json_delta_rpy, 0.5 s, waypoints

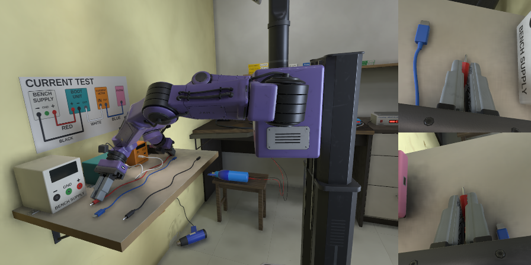R 534 -251 19, -15 -73 -67, -98 21 0, 10. L 630 207 20, 15 72 -67, 98 -21 0, 10. Base. Camera 146 784 360, 22 -95 -22, -98 -21 -7

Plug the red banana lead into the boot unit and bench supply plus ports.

{"right": {"position": {"x": -10.0, "y": 61.3, "z": 56.5}, "rotation": {"roll": -0.3, "pitch": 0.1, "yaw": 22.2}, "grip": 0.00}, "left": {"position": {"x": -23.6, "y": 12.1, "z": 53.5}, "rotation": {"roll": 0.1, "pitch": -0.2, "yaw": -22.4}, "grip": 0.00}, "base": {"forward": -0.1, "left": 0.0, "turn_left": 0.0}}
